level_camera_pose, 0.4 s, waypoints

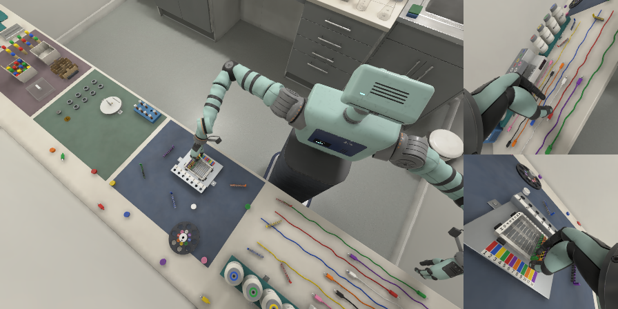R -186 973 388, 2 100 2, -65 2 -76, 9, tips 13 24 104, 13 55 105, 5 37 61. L 631 819 -85, 0 100 0, 81 0 59, 8, tips 13 -24 105, 13 -54 105, 6 -36 62. Base. Camera 1012, -2 92 38, 100 2 0
R453743347502600502435502424009t500500500i500500500m500500500 L658705229500600500581500559008t500500500i500500500m500500500 B500500500

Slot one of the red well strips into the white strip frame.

R453743347502600502435502424008i500499501m500500501 L658705229500600500581500559009t500501500i500499500
